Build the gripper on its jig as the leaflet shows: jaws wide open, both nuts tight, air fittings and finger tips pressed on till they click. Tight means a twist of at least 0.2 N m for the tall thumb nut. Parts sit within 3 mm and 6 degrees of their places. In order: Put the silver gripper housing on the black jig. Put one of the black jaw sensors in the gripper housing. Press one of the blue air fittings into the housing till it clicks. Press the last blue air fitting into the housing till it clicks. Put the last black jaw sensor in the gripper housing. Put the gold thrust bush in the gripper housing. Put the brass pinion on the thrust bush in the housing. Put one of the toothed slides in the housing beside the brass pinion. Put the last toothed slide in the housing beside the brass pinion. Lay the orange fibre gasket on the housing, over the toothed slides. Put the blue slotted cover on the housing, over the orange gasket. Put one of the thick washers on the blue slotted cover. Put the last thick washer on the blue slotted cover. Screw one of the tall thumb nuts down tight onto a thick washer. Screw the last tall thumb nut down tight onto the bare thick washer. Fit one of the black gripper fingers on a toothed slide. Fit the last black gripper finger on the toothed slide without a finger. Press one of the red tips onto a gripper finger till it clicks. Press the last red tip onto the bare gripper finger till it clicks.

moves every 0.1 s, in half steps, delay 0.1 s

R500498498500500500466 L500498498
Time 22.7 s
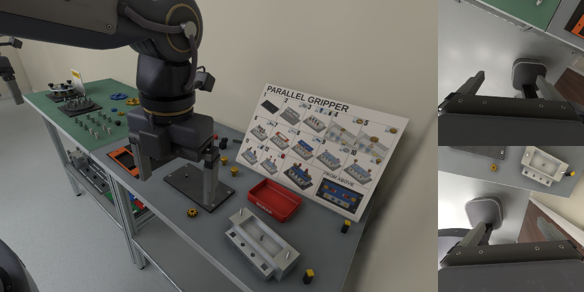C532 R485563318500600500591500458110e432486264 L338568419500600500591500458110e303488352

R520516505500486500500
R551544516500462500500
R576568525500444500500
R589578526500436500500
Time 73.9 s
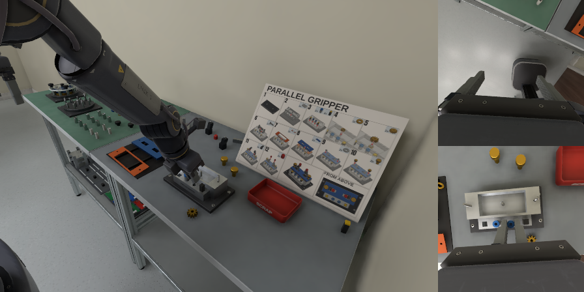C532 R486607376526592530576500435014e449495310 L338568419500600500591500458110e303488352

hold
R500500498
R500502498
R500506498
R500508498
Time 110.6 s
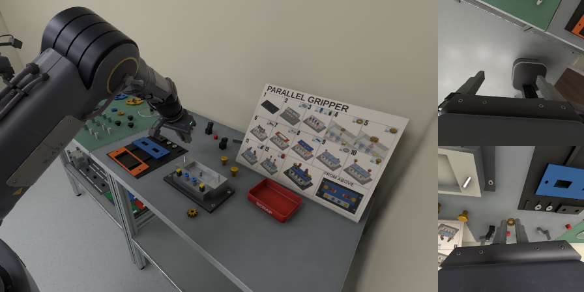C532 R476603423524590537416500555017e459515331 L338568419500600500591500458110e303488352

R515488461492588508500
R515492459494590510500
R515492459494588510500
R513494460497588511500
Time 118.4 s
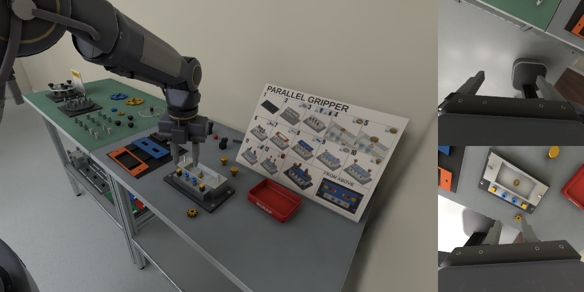C532 R482589369501600500599500485041e454496303 L338568419500600500591500458110e303488352

R506504490494486491500
R507504488493482487500
R511504485490478486500
R513504485488474484500
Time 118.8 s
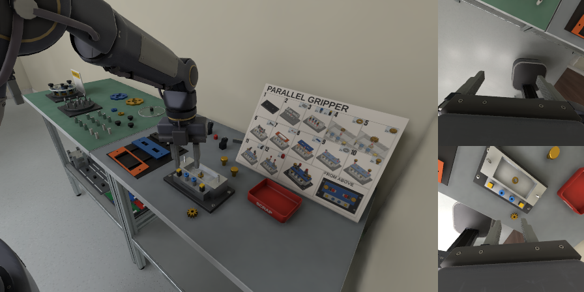C532 R483590367507600496600493495041e454496304 L338568419500600500591500458110e303488352

R515502486485470481500
R519500487484466477500
R521498487482462476500
R522494490479458474500
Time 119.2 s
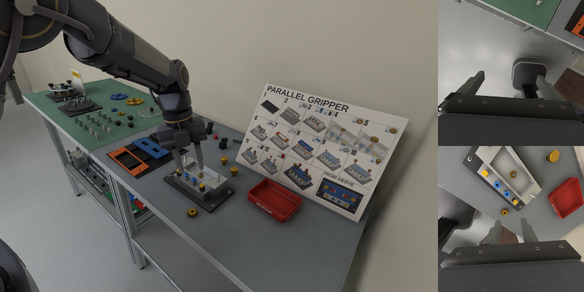C532 R487590364522597489596481518041e452496305 L338568419500600500591500458110e303488352

R526490496479454472500e496502509
R525486502478452470500
R526482506475448467500
R524474515473444465500
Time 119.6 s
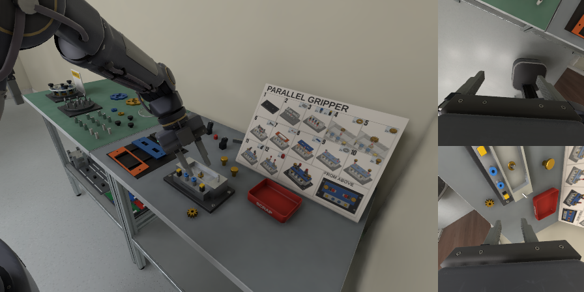C532 R492589364545588486579468552041e451495307 L338568419500600500591500458110e303488352

R520468524471442464500
R515464535470438462500e491500513
R509458545470436460500
R501454553469434456500
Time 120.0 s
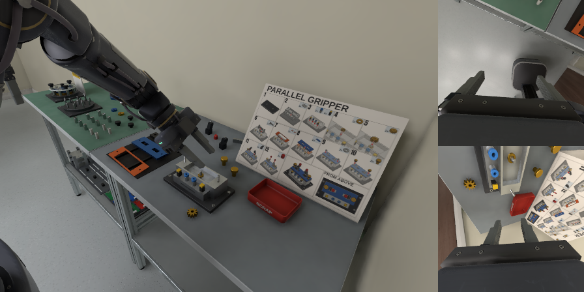C532 R497583369570571494541467585041e448495310 L338568419500600500591500458110e303488352

R487450565468432454500
R472448573468432452500
R459448578469432450500
R448458583468428452500e492500510
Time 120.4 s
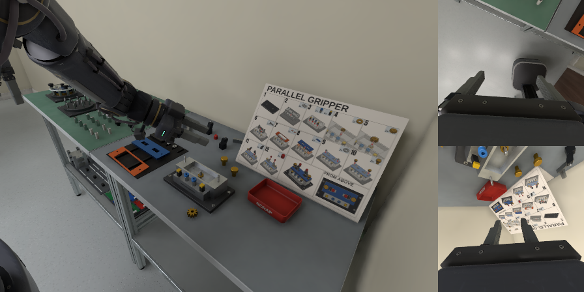C532 R494573382587546519486485598041e444494312 L338568419500600500591500458110e303488352

R440476585465422457500
R438498575462420464500
R428516567458418465500
R418530551456418463500
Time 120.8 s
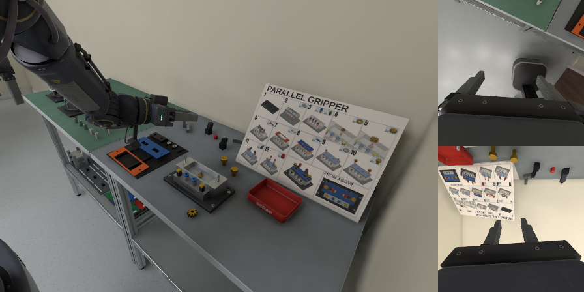C532 R482568400577529557437521575041e443494313 L338568419500600500591500458110e303488352

R406542535453418460500
R403552517452418456500e516504490
R417558506447416451500e521506487
R450556498444418446500e522504482
